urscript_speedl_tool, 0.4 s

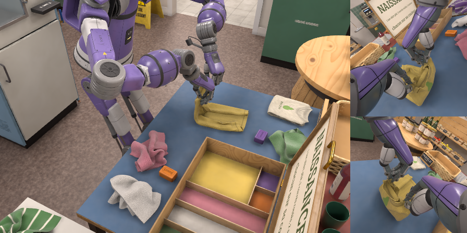R 104 774 982, -13 99 8, 99 12 9, 0, tips 18 50 120, 22 59 126, 4 53 124, -12 50 122. L 144 774 1075, -15 99 3, -54 -10 83, 0, tips 16 -50 120, 21 -61 127, 4 -46 121, -12 -49 122. Base. Camera 1699, 0 66 75, 100 0 0

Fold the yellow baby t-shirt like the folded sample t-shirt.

speedl(in_tool([-0.012, 0.024, -0.011, 0.02, 0.02, 0.00]), a=5) # right
rq_move(255) # right
set_thumb([0.000, 0.000, 0.000]) # right
set_index([0.000, 0.000, 0.000]) # right
set_middle([0.000, 0.000, 0.000]) # right
set_ring([0.000, 0.000, 0.000]) # right
speedl(in_tool([-0.016, -0.023, -0.012, -0.02, 0.01, 0.00]), a=5) # left
rq_move(255) # left
set_thumb([0.000, 0.000, 0.000]) # left
set_index([0.000, 0.000, 0.000]) # left
set_middle([0.000, 0.000, 0.000]) # left
set_ring([0.000, 0.000, 0.000]) # left
set_base([0.000, 0.000, 0.000])
